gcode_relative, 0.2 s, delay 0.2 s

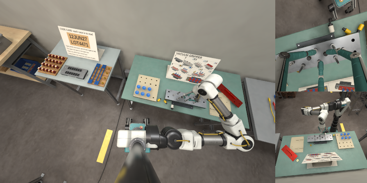R 349 -440 178, -2 -1 -100, 86 51 -2, 33, tips 0 -23 199, 20 11 199, -20 11 199. Base. Camera 100 -1 955, 36 1 -93, 1 -100 0

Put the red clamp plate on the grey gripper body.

G91 G1 X0.0 Y0.0 Z0.0 A0.0 B0.0 C0.0 S32.7
M100 (base) -36.1 -49.6 4.0
